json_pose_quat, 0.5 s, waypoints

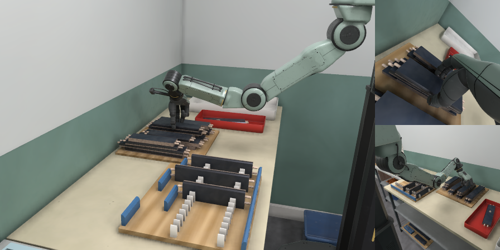R 738 -121 902, 0 0 -100, -11 -99 0, 69, tips 20 13 149, 31 101 150, 8 100 150, -13 48 80. Base. Camera 416 1432 1443, 16 -93 -33, -98 -18 2
{"arm": {"position": [0.738, -0.121, 0.902], "rotation": [0.001, 0.999, -0.055, 0.000], "gripper": 0.069, "thumb": [0.020, 0.013, 0.149], "index": [0.031, 0.101, 0.150], "middle": [0.008, 0.100, 0.150], "ring": [-0.013, 0.048, 0.080]}, "base": [0.000, 0.000, 0.000]}

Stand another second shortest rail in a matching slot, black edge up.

{"arm": {"position": [0.738, -0.121, 0.898], "rotation": [0.003, 0.998, -0.057, 0.001], "gripper": 0.064, "thumb": [0.020, 0.016, 0.149], "index": [0.031, 0.097, 0.150], "middle": [0.008, 0.097, 0.150]}}
